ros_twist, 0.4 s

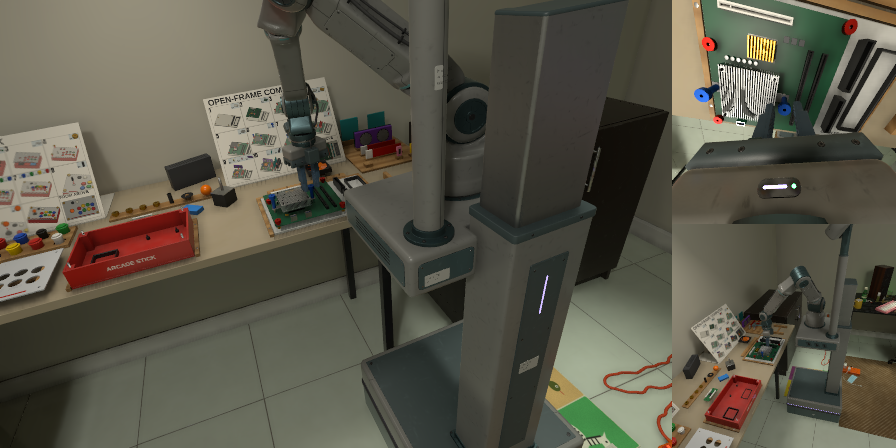R 369 260 80, 0 0 -100, 25 -97 0, 27. Base. Camera -582 492 544, 81 -25 -52, -35 -93 -11

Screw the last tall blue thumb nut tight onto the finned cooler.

twist: {linear: {x: 0.001, y: 0.000, z: 0.002}, angular: {x: 0.00, y: 0.00, z: 1.96}}
gripper: {position: 0.027}
cmd_vel: {linear: {x: 0.000, y: 0.000}, angular: {z: 0.000}}
